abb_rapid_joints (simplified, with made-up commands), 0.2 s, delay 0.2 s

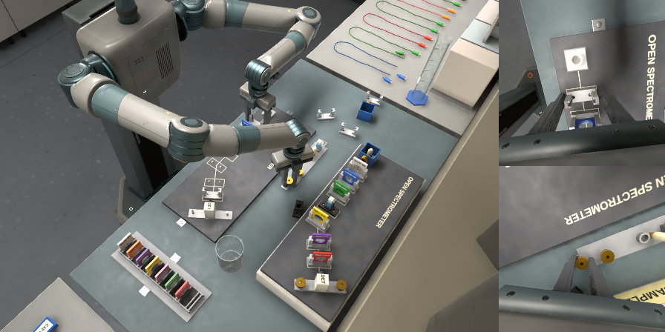R joints 99 0 -117 71 -72 68 -84, 663 62 8, 0 0 -100, 50 86 0, 27. L joints 75 47 -84 137 80 -95 0, 418 195 18, 0 0 -100, 100 0 0, 74. Torso joints 749. Base. Camera 1043 -646 1243, -35 45 -82, 78 62 0
T_ROB_R: MoveAbsJ [98.5,0.3,-117.0,71.1,-72.5,67.8,-84.4], v10, fine, tool0;
T_ROB_R: g_MoveTo 27.1;
T_ROB_L: MoveAbsJ [74.8,46.6,-83.5,137.0,79.6,-94.7,-0.4], v10, fine, tool0;
T_ROB_L: g_MoveTo 74.4;
Set_torso [749.0];
Set_base [0.0,0.0,0.0];

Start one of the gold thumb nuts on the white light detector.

T_ROB_R: MoveAbsJ [99.3,0.4,-116.6,71.3,-72.0,68.5,-84.5], v20, fine, tool0;
T_ROB_R: g_MoveTo 21.1;
T_ROB_L: MoveAbsJ [75.7,46.6,-82.8,137.3,81.0,-95.2,0.0], v20, fine, tool0;
Set_base [-0.1,-0.1,0.0];
